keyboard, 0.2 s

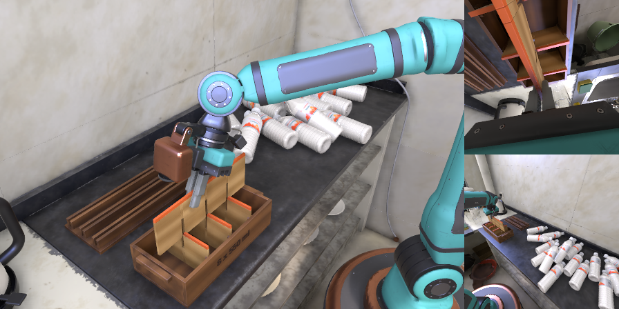R -76 511 602, -27 90 -35, 80 0 -60, 5. Camera 676, 0 55 83, 100 -1 0

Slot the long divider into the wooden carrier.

> f31 x5
